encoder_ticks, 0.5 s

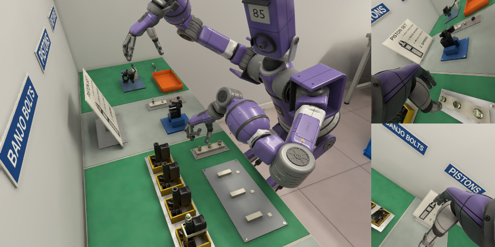R joints 154 27 -71 74 -101 103 -136, 586 -121 1182, 0 0 -100, 100 0 0, 96, tips 15 -12 123, 21 106 124, 4 106 125, -13 107 122. L joints 113 44 -71 134 60 -81 41, 450 48 878, 9 10 -99, -73 68 0, 42, tips 15 -18 125, 24 -76 125, 6 -75 125, -10 -40 66. Torso joints 281. Base. Camera 733 721 1491, -26 -76 -59, -94 35 -4
3804,2360,1245,2892,894,3218,503,96,15,-12,123,21,106,124,4,106,125,-13,107,122,3335,2552,1241,3573,2735,1123,2518,42,15,-18,125,24,-76,125,6,-75,125,-10,-40,66,281,0,0,2048

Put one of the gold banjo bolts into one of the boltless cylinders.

3804,2361,1245,2892,894,3218,503,96,15,-12,123,21,106,124,4,106,125,-13,107,122,3335,2551,1240,3573,2735,1123,2518,42,15,-18,125,24,-76,125,6,-76,125,-10,-40,65,281,0,-4,2048
